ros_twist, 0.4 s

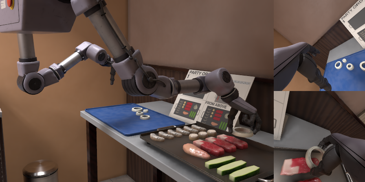R 598 -431 940, 0 0 -100, 76 -65 0, 70, tips 15 4 124, 24 89 126, 5 89 126, -12 42 57, -28 39 53. L 514 237 1088, 39 28 -88, -86 -23 -45, 96, tips 15 12 123, 26 -105 124, 5 -106 125, -16 -106 122, -40 -102 103. Base. Camera -345 -907 1261, 65 74 -17, 76 -65 0

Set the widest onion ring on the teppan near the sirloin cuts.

right_twist: {linear: {x: -0.014, y: -0.024, z: 0.011}, angular: {x: 0.00, y: 0.00, z: 0.11}}
right_gripper: {position: 0.055}
right_thumb: {thumb_x: 0.000, thumb_y: 0.000, thumb_z: 0.000}
right_index: {index_x: 0.000, index_y: 0.000, index_z: 0.000}
right_middle: {middle_x: 0.000, middle_y: 0.000, middle_z: 0.000}
right_ring: {ring_x: 0.000, ring_y: 0.000, ring_z: 0.000}
right_little: {little_x: 0.000, little_y: 0.000, little_z: 0.000}
left_twist: {linear: {x: 0.000, y: 0.000, z: 0.000}, angular: {x: 0.00, y: 0.00, z: 0.00}}
left_gripper: {position: 0.096}
left_thumb: {thumb_x: 0.000, thumb_y: 0.000, thumb_z: 0.000}
left_index: {index_x: 0.000, index_y: 0.000, index_z: 0.000}
left_middle: {middle_x: 0.000, middle_y: 0.000, middle_z: 0.000}
left_ring: {ring_x: 0.000, ring_y: 0.000, ring_z: 0.000}
left_little: {little_x: 0.000, little_y: 0.000, little_z: 0.000}
cmd_vel: {linear: {x: 0.000, y: 0.001}, angular: {z: 0.001}}
